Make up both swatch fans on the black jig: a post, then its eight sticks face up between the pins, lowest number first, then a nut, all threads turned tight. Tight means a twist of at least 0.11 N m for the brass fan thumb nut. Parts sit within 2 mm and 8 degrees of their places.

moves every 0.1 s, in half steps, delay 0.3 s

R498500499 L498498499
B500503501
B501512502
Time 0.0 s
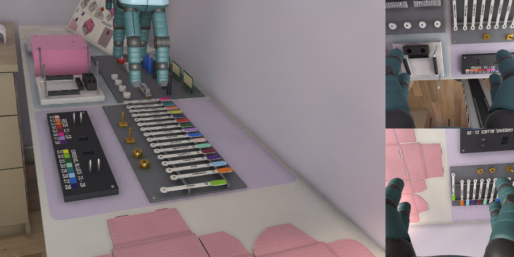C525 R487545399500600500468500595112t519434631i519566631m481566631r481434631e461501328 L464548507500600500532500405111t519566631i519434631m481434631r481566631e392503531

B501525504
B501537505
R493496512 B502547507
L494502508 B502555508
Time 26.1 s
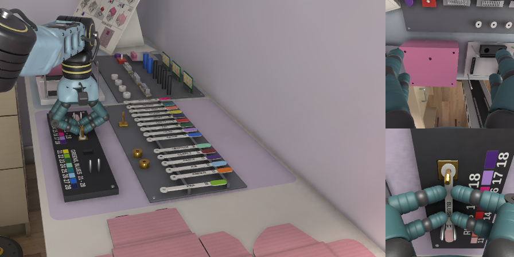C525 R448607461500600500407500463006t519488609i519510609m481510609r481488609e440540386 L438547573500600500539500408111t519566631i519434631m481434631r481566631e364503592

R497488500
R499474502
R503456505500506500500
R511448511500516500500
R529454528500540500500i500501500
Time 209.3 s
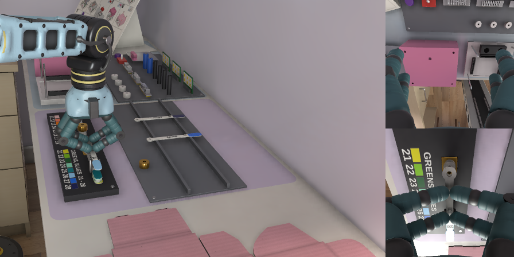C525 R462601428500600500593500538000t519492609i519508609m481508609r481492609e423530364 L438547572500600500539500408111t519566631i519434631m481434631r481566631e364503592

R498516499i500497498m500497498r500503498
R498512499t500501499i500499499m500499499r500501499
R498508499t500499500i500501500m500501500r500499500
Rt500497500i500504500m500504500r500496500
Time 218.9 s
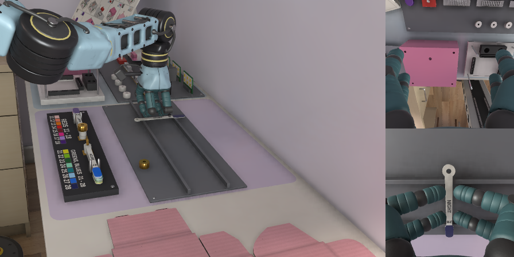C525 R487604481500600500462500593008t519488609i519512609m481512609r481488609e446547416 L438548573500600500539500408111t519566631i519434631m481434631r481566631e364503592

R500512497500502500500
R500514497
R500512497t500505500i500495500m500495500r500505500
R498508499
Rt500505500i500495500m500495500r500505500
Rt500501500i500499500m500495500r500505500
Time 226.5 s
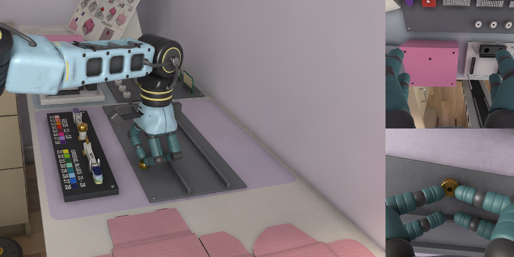C525 R491607432500600500447500585009t519488609i519513609m481511609r481489609e435543381 L438547572500600500539500408111t519566631i519434631m481434631r481566631e364503592

Rt500502498i500497498m500499499r500501499
Rt500504498i500495497m500498497r500502497
Rt500505498i500494497m500497496r500503496
Rr500503497
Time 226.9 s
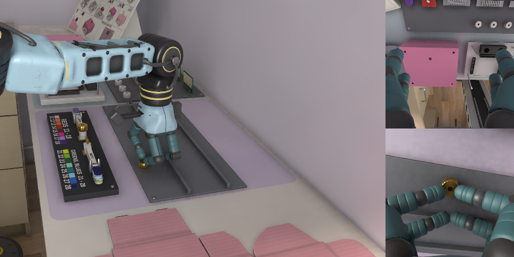C525 R491607432500600500447500585009t519488609i519513609m481507609r481493609e435543381 L438547572500600500539500408111t519566631i519434631m481434631r481566631e364503592

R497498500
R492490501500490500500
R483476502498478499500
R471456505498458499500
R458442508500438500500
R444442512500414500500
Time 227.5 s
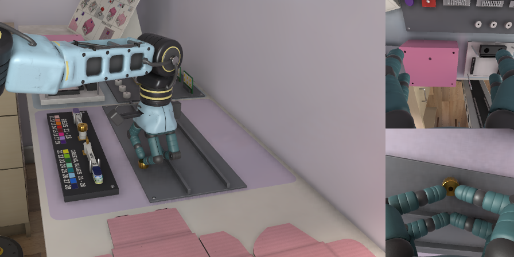C525 R491606432500600500443500582008t519489609i519513610m481506607r481494607e435542380 L438548572499600500539500408111t519566631i519434631m481434631r481566631e364503592

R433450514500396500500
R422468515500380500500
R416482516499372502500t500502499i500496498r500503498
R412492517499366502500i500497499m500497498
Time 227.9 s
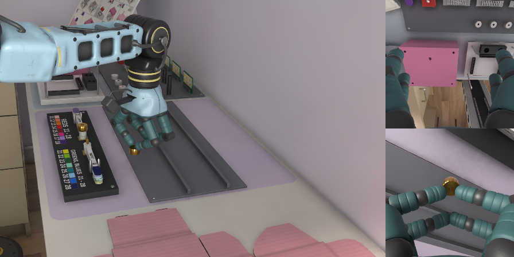C525 R483597434501600500415501553002t519492608i519510608m481506607r481494607e433538376 L438547572500600500539500408111t519566631i519434631m481434631r481566631e364503592

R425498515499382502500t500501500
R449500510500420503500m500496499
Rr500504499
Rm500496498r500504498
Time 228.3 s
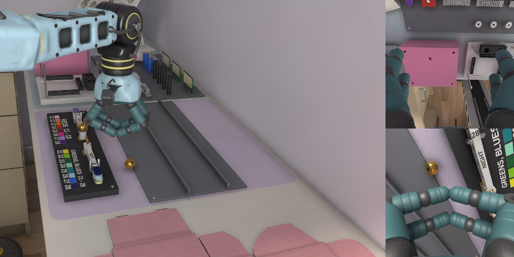C525 R470595436501600500402501481000t519493607i519507607m481506607r481494607e430534371 L438547572500600500539500408111t519566631i519434631m481434631r481566631e364503592

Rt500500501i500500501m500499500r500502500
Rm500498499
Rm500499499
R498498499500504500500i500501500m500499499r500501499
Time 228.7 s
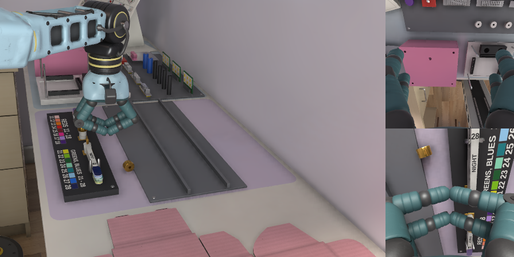C525 R468595437500600500405500470000t519493608i519507607m481506608r481494608e429534370 L438547572500600500539500408111t519566631i519434631m481434631r481566631e364503592

R504498498500516500500t500495501i500505501m500505500r500495500
R512500494500534500500t500487501i500513502m500514501r500486501
R523500490500560500500t500484501i500516502m500518501r500482501
R533500488500584500500t500487500m500514500r500486500
R541498484500606500500i500507500
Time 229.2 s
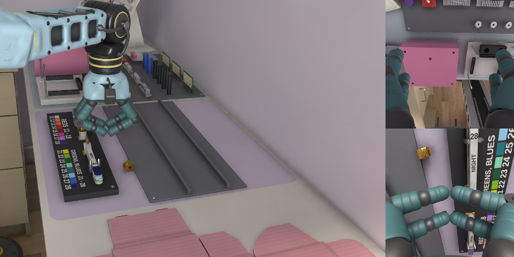C525 R468595436500600500403500476008t519488609i519512609m481511609r481489609e430534371 L438547572500600500539500408111t519566631i519434631m481434631r481566631e364503592

R546498483500618500500
R548498482500622497500m500501500
R546502483500618497500
R541510484498604499500
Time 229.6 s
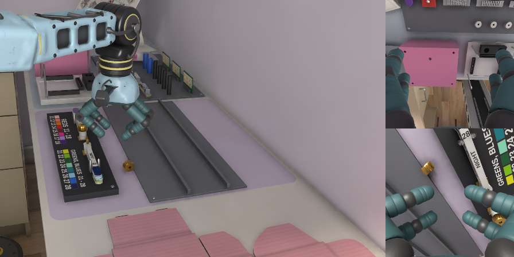C525 R475595434499600500406499535033t519475609i519524610m481524609r481475609e430535372 L438547572500600500539500408111t519566631i519434631m481434631r481566631e364503592

R531522486500584500500
R519536492500554500500
R509544495501530498500
R502544497
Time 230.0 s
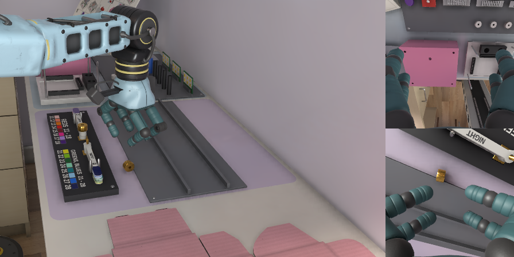C525 R482597432500600500435500576033t519475609i519524610m481525609r481475609e432538374 L438547572500600500539500408111t519566631i519434631m481434631r481566631e364503592

R500536500
R498522499
hold
hold
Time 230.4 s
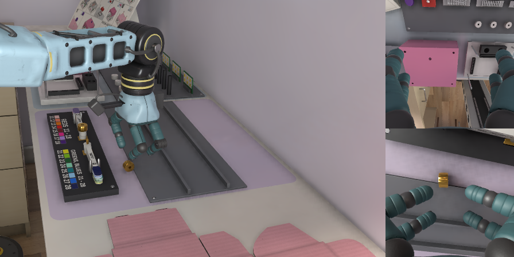C525 R483603431500600500445500584033t519475609i519524610m481525609r481475609e431540375 L438547572500600500539500408111t519566631i519434631m481434631r481566631e364503592

hold
hold
R499504502
R499512502
R497518500
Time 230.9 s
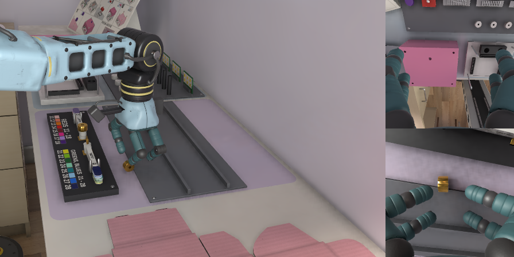C525 R483605431500600500445500584033t519475609i519524610m481525609r481475609e431540375 L438547572500600500539500408111t519566631i519434631m481434631r481566631e364503592

R497518500
R496514502
R496508505
R495502506
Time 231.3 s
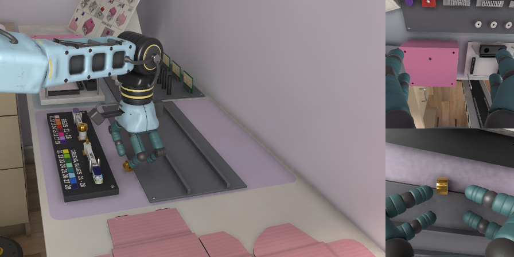C525 R483607431500600500445500584033t519475609i519524610m481525609r481475609e431541376 L438547572500600500539500408111t519566631i519434631m481434631r481566631e364503592

R495498506
R492496507
R492494507
R492494507
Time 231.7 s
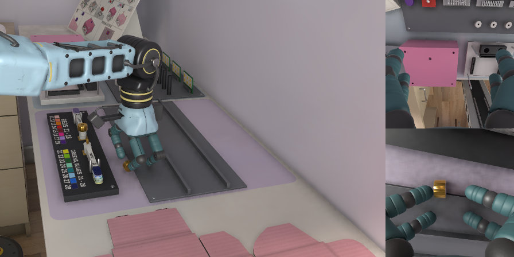C525 R482608432500600500445500584033t519475609i519524610m481525609r481475609e431542376 L438547572500600500539500408111t519566631i519434631m481434631r481566631e364503592

R494494508
R494494508
R494494508
R495496506
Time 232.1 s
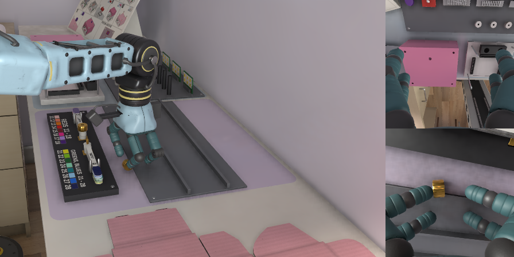C525 R482607433500600500445500584033t519475609i519524610m481525609r481475609e431542376 L438547572500600500539500408111t519566631i519434631m481434631r481566631e364503592

R495496506
R495494503
R497492500
R502492494
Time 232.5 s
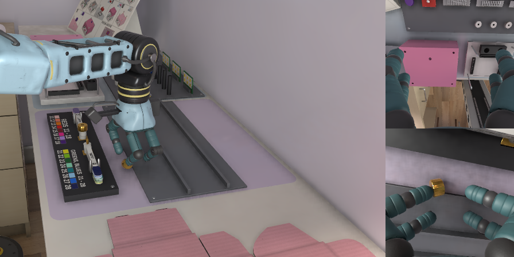C525 R481607435500600500445500584033t519475609i519524610m481525609r481475609e431542376 L438547572500600500539500408111t519566631i519434631m481434631r481566631e364503592

R505490491
R505492491
R503494492
hold
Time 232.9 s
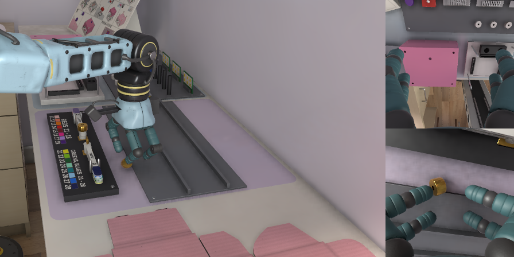C525 R481606434500600500445500584033t519475609i519524610m481525609r481475609e431542376 L438547572500600500539500408111t519566631i519434631m481434631r481566631e364503592

R500498497
hold
hold
R496504502t500505500i500494500m500495500r500505500
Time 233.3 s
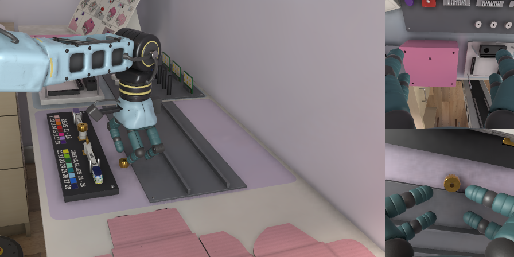C525 R482605433500600500445500584033t519475609i519524610m481525609r481475609e431541376 L438547572500600500539500408111t519566631i519434631m481434631r481566631e364503592

R495508503
R493510505m500495500r500505500
R495512503t500501499i500498499m500498499r500502499
R496510502t500503498i500496497m500496498r500504498
R497508500t500501499i500498499m500498499r500502499
Rt500503499i500496498m500496498r500504498
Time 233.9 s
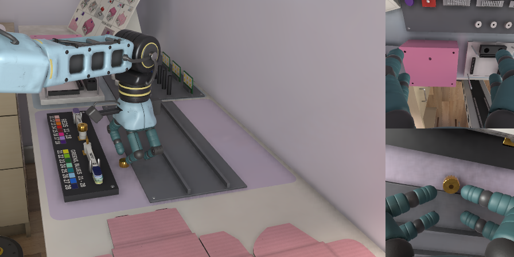C525 R481607434500600500445500584023t519480609i519519610m481520609r481480609e431542376 L438547572500600500539500408111t519566631i519434631m481434631r481566631e364503592

R498502499t500504501i500496501m500496501r500504501
Ri500496501m500496501
Rt500504501i500496501m500496501r500503501
Rt500505501i500496501m500496501r500504501
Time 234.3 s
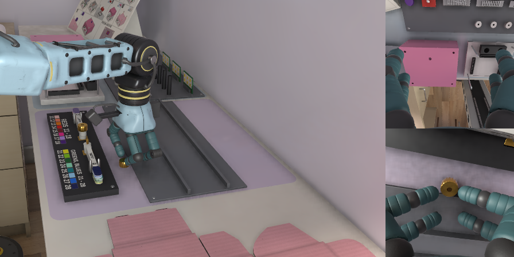C525 R481608434500600501445500584018t519482608i519516608m481517608r481483608e431542376 L438547572500600500539500408111t519566631i519434631m481434631r481566631e364503592

Rt500503500i500501500m500495500r500505500
Rt500499500m500495500r500505500
Rm500495500r500505500
Rm500495500r500505500
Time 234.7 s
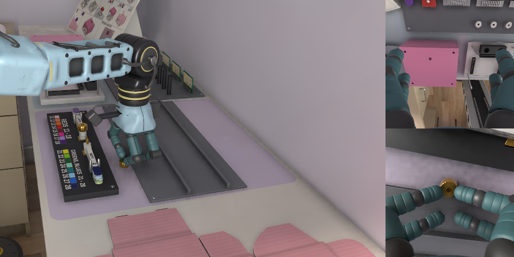C525 R481608434500600500445500584010t519487610i519513610m481511609r481488609e431542376 L437547572500600500539500408111t519566631i519434631m481434631r481566631e364503592

Rm500496500r500505500
Rt500502499i500499500m500499499r500501499
Rt500504498i500496498m500498497r500502497
hold
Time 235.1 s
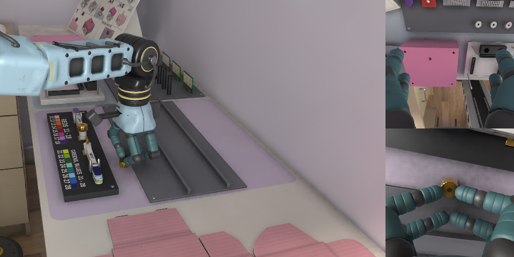C525 R481608434500600500445500584012t519485609i519513608m481507609r481493609e431542376 L438548572500600500539500408111t519566631i519434631m481434631r481566631e364503592

Ri500496498m500497497r500503497
Rt500502499i500496498m500497498r500503498
Rt500503499m500496498r500504498
Ri500495497
Rt500504498i500494497m500495497r500505497
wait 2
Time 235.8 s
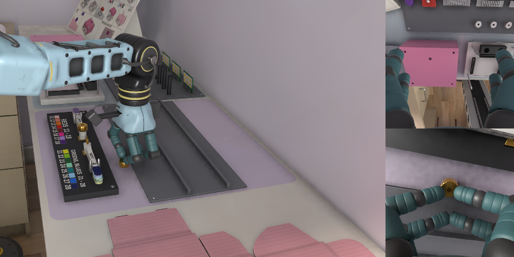C525 R481608434500600500445500584008t519488608i519512608m481506608r481494608e431542376 L438547572500600500539500408111t519566631i519434631m481434631r481566631e364503592

hold
R498496499
R498492499
R497488500
R497484500
R497482500
R499482502
R500484500
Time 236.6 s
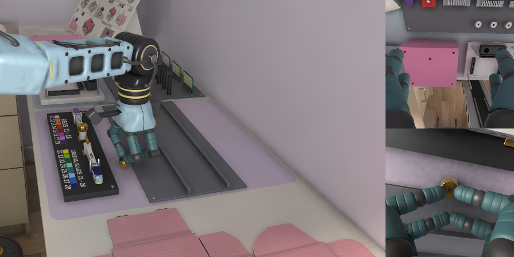C525 R481606434500600500445500584008t519488608i519512609m481506608r481494608e431542376 L438547572500600500539500408111t519566631i519434631m481434631r481566631e364503592

hold
hold
hold
hold
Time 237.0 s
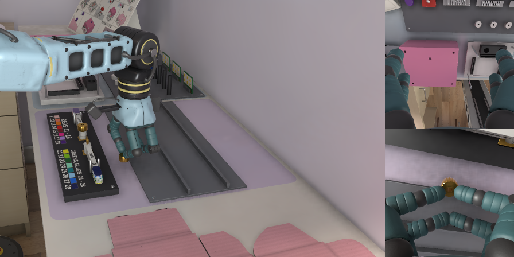C525 R481604434500600501445500584008t519488608i519512609m481506608r481494608e431541376 L438547572500600500539500408111t519566631i519434631m481434631r481566631e364503592

R494496501497494500500i500493495m500495497
R492494504497486500500
R487490507500472500500
R480488509500458500500
R472484513500442500500
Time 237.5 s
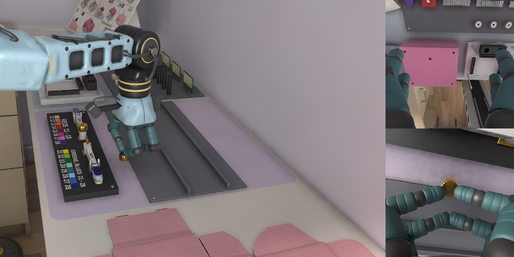C525 R481604434500600500444500583008t519488608i519512609m481505608r481494608e432541376 L438547572500600500539500408111t519566631i519434631m481434631r481566631e364503592

R466482514500430500500
R459480516500416500500
R455478515499408502500
R449478516499400502500
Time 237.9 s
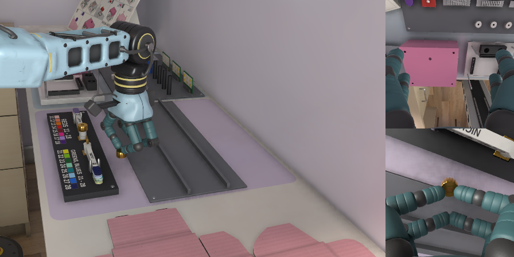C525 R478602435500600500426500568008t519488608i519512609m481505608r481494608e431540375 L438547572500600500539500408111t519566631i519434631m481434631r481566631e364503592

R448480515499394502500
R446482513502392501500
R446484511502390501500
R447488506500392500500
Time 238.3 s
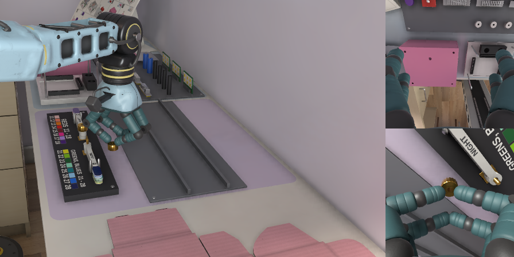C525 R470599438500600499401500517008t519488608i519512609m481505608r481494608e430538373 L438547572499600500539500408111t519566631i519434631m481434631r481566631e364503592

R448492505499396502500
R453496501499402502500
R458498502499410502500
R463498499500422500500
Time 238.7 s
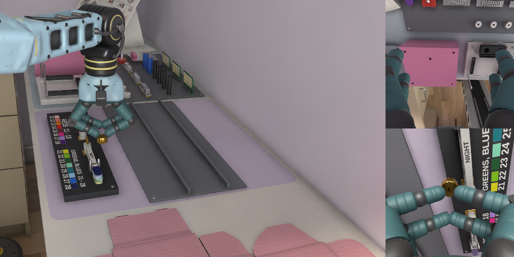C525 R463597439500600500406500466008t519488608i519512609m481505608r481494608e429535371 L438547572500600500539500408111t519566631i519434631m481434631r481566631e364503592

R470498499500434500500
R476498499502450501500
R483500499502464501500
hold
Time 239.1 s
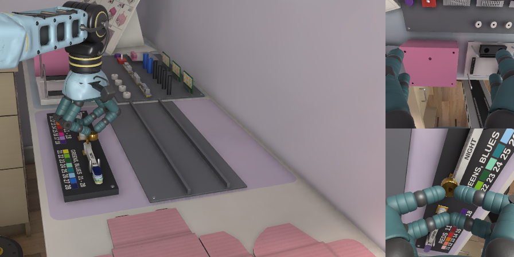C525 R457596439500600499432500426008t519488608i519512609m481505608r481494608e428533369 L438547572499600500539500408111t519566631i519434631m481434631r481566631e364503592

R494500498500490500500
hold
hold
hold
